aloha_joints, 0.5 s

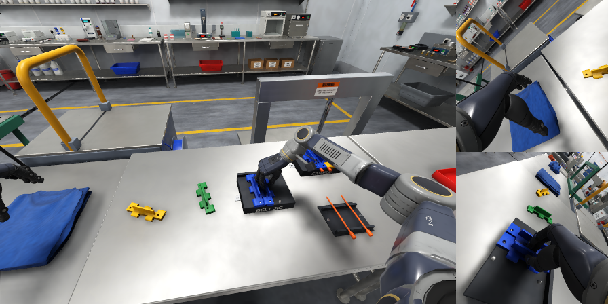R joints 44 77 -90 56 119 -78 -84, 545 -220 70, -3 5 -100, 0 100 5, 5, tips 15 36 124, 24 56 125, 6 56 125, -10 42 58, -21 41 52. L joints 79 70 -50 88 68 -90 -7, 469 487 231, 0 0 -100, -100 0 0, 96, tips 15 12 123, 21 -106 124, 4 -106 125, -13 -107 122, -28 -104 102. Torso joints 599. Base. Camera 118 -11 620, 76 -10 -64, -13 -99 0
[1.383, 1.220, -0.865, 1.528, 1.181, -1.565, -0.116, 1.00, 0.015, 0.012, 0.123, 0.021, -0.106, 0.124, 0.004, -0.106, 0.125, -0.013, -0.107, 0.122, -0.028, -0.104, 0.102, 0.769, 1.352, -1.565, 0.979, 2.083, -1.359, -1.458, 0.05, 0.015, 0.036, 0.124, 0.024, 0.056, 0.125, 0.006, 0.056, 0.125, -0.010, 0.042, 0.058, -0.021, 0.041, 0.052, 0.599, 0.000, 0.000, 0.000]

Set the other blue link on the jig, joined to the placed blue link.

[1.383, 1.219, -0.866, 1.528, 1.181, -1.565, -0.116, 1.00, 0.015, 0.012, 0.123, 0.021, -0.106, 0.124, 0.004, -0.106, 0.125, -0.013, -0.107, 0.122, -0.028, -0.104, 0.102, 0.774, 1.380, -1.576, 0.990, 2.110, -1.362, -1.448, 0.37, 0.015, 0.023, 0.124, 0.024, 0.070, 0.125, 0.006, 0.078, 0.124, -0.010, 0.040, 0.062, -0.022, 0.040, 0.056, 0.599, 0.000, 0.000, 0.000]
